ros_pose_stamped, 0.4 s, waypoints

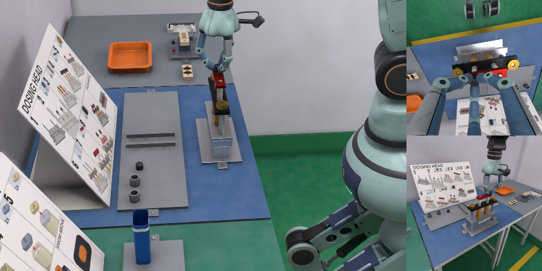R 373 -93 199, 0 0 -100, 59 80 0, 11, tips 0 -12 145, 11 7 145, -14 8 145. Camera 457 1102 811, -3 -82 -56, -100 3 1
pose: {position: {x: 0.3730, y: -0.0932, z: 0.1990}, orientation: {x: -0.312, y: -0.950, z: 0.000, w: 0.001}}
gripper: {position: 0.0111}
thumb: {thumb_x: 0.0000, thumb_y: -0.0120, thumb_z: 0.1454}
index: {index_x: 0.0108, index_y: 0.0066, index_z: 0.1453}
middle: {middle_x: -0.0138, middle_y: 0.0084, middle_z: 0.1452}

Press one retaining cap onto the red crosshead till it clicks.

pose: {position: {x: 0.3724, y: -0.0930, z: 0.1924}, orientation: {x: -0.312, y: -0.950, z: 0.000, w: 0.001}}
gripper: {position: 0.0165}
thumb: {thumb_x: 0.0000, thumb_y: -0.0155, thumb_z: 0.1456}
index: {index_x: 0.0132, index_y: 0.0085, index_z: 0.1456}
middle: {middle_x: -0.0171, middle_y: 0.0105, middle_z: 0.1455}
